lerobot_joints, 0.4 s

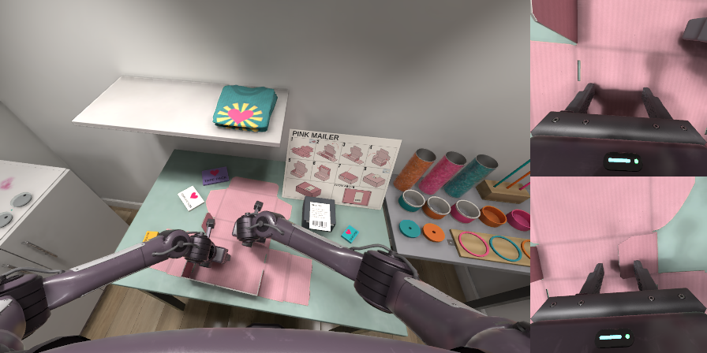R joints 34 3 -71 59 -29 -57 108, 474 61 44, 32 3 -95, -20 -98 -9, 50. L joints 24 43 -70 87 -32 -40 86, 407 186 17, 25 -5 -97, -19 -98 0, 80. Torso joints 930. Base. Camera 125 2 835, 62 1 -78, 2 -100 0
{"right_j1.pos": 33.6, "right_j2.pos": 2.9, "right_j3.pos": -71.3, "right_j4.pos": 59.3, "right_j5.pos": -29.1, "right_j6.pos": -56.6, "right_j7.pos": 108.3, "right_grip.pos": 45, "left_j1.pos": 24.2, "left_j2.pos": 43.1, "left_j3.pos": -69.6, "left_j4.pos": 86.7, "left_j5.pos": -31.9, "left_j6.pos": -40.5, "left_j7.pos": 86.3, "left_grip.pos": 72, "t1.pos": 930.2, "forward.pos": 0.0, "left.pos": 0.0, "turn_left.pos": 0.0}

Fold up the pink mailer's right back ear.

{"right_j1.pos": 33.9, "right_j2.pos": 0.5, "right_j3.pos": -73.5, "right_j4.pos": 52.9, "right_j5.pos": -25.7, "right_j6.pos": -52.3, "right_j7.pos": 106.5, "right_grip.pos": 45, "left_j1.pos": 24.2, "left_j2.pos": 41.7, "left_j3.pos": -70.7, "left_j4.pos": 83.6, "left_j5.pos": -30.1, "left_j6.pos": -39.0, "left_j7.pos": 84.4, "left_grip.pos": 73, "t1.pos": 929.3, "forward.pos": 0.0, "left.pos": -0.1, "turn_left.pos": 0.0}
